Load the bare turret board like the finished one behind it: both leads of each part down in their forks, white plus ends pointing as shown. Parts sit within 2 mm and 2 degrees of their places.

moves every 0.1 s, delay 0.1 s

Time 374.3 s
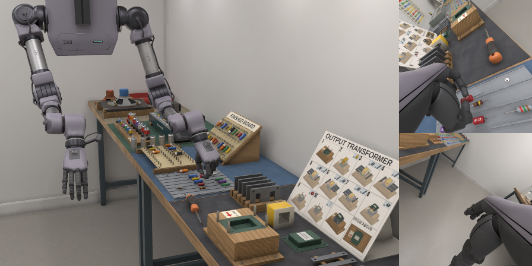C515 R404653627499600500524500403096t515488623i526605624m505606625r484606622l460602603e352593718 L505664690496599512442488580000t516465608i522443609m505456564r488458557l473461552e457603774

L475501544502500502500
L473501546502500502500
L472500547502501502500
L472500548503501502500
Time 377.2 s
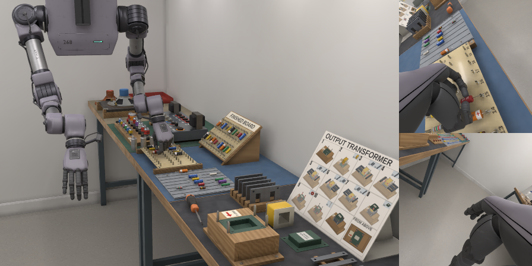C515 R404653627499600500524500403096t515488623i526605624m505606625r484606622l460602603e352593718 L454668775486596522447473581000t515465608i522444609m505455563r488457556l472459551e421576850

L500504500
L500504500
L500504500
L500504500
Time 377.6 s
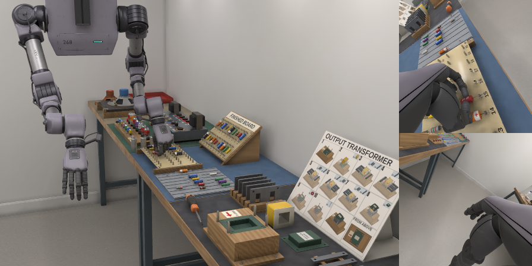C515 R404653627499600499524500403096t515488623i526605624m505606625r484606622l460602603e352593718 L454670775486596522447473581000t515465608i522444609m505455563r488457556l472459551e421577849

hold
hold
hold
Lt501497499i500503498
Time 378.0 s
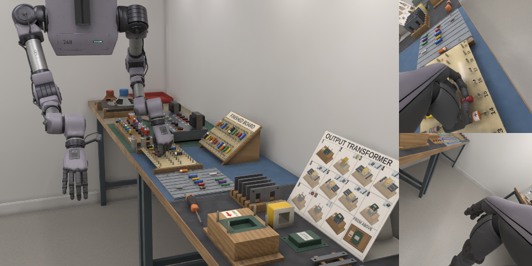C515 R404653627499600499524500403096t515488623i526605624m505606625r484606622l460602603e352593718 L454671775486596522447474581000t515465608i522444609m505455563r488457556l472459551e421577849

Lt500501500i500501500
Li500499500
Lt500501500
Lt500501500i500498500
